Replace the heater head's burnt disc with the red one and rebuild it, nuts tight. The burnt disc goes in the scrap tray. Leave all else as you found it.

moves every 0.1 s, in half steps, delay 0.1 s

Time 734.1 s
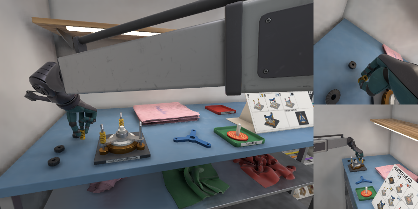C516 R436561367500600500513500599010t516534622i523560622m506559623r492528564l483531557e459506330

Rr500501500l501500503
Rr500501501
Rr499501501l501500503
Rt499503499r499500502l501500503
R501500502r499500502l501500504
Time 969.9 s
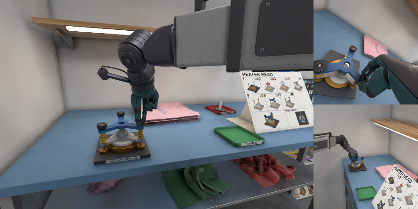C516 R491543355498600499519501598020t516530622i524564622m506566622r492529564l483531556e515491315

R502498506500620496500
R502500506499620496500
R504498505499616498500
R504498505499580496500
R504498505497534497500
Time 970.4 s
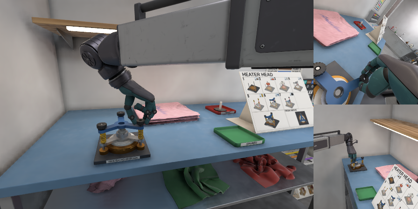C516 R491543355499600501595501531020t515530622i524564622m506566623r492529564l483531556e489491329

R503498503
hold
hold
R503498503500498500500t501516495i499496500m500493498
R503498503500496500500t500507498i499498500m500497499r500500499
Rt500499500i500500499m500501500r500501500l499500500
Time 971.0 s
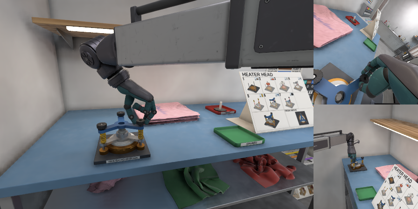C516 R491543355499600500597501525020t515529622i524564622m506566623r492529564l483531556e487491333

Ri500501500r499500500l500500499
Rm500501500r500500499l501500500
R501498502500490500500t500500499i500502500m500501500r500499500l501500500
R501498502500450500500t500499500i500503500m500503500r500500501l500500501
R501496502500408500500t500497500m500504500
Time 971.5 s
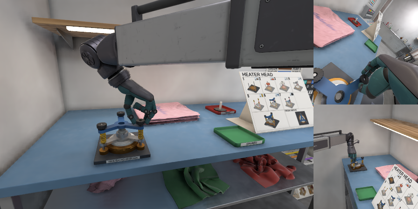C516 R491543356500600500595501533025t515527622i524566622m506567623r492528565l483531556e487491332

R502496499500386500500m500503500l500500501
R502498499503380501500i500499500m500501500
R502500499503380501500t500499500i501500500r500500502l500500503
R502500499501380502500i500502500r500500505l500500505
R503500501501380502500i500503501m501501500r500500506l500500506
